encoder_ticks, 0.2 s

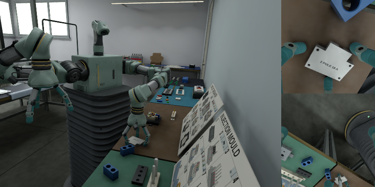R joints 154 86 -126 115 -135 149 30, 313 -478 241, 0 0 -100, -49 87 0, 142, tips 0 -82 147, 71 41 147, -71 41 147. L joints 89 -5 -102 84 -117 93 -54, 443 -116 15, 0 0 -100, -42 -91 0, 85, tips 0 50 147, 44 -25 146, -44 -25 146. Torso joints 320. Base. Camera 958 -755 485, -59 76 -26, 78 62 4
3803,3025,611,3356,508,3747,2394,142,0,-82,147,71,41,147,-71,41,147,3062,1996,884,3001,712,3101,1430,85,0,50,147,44,-25,146,-44,-25,146,320,0,0,2048

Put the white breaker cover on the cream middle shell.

3803,3025,611,3355,508,3746,2394,142,0,-82,147,71,41,147,-71,41,147,3060,1996,883,3000,711,3099,1430,67,0,38,147,33,-19,146,-33,-19,146,320,0,0,2048
